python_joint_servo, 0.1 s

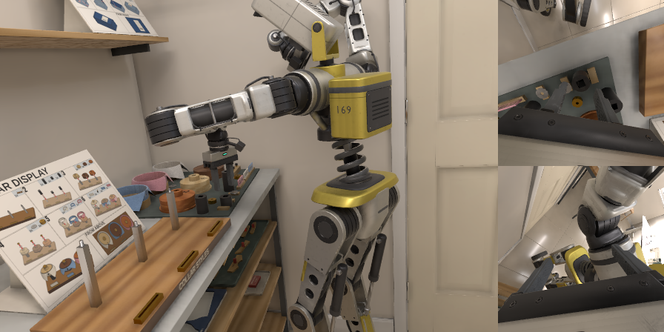R joints 163 20 -139 117 -4 108 144, 176 -161 392, -72 -24 -64, -69 19 70, 110. L joints 77 63 -93 131 76 -83 69, 319 220 84, 0 0 -100, 0 100 0, 50. Torso joints 453. Base. Camera -650 991 467, 71 -65 -26, -69 -71 -11
right.servo_j([2.837, 0.351, -2.430, 2.045, -0.068, 1.891, 2.516])
right.gripper.move(0.110)
left.servo_j([1.347, 1.106, -1.621, 2.288, 1.331, -1.450, 1.200])
left.gripper.move(0.050)
torso.move(0.453)
base.move(0.000, 0.000, 0.000)

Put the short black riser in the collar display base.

left.servo_j([1.302, 1.091, -1.645, 2.262, 1.274, -1.411, 1.200])
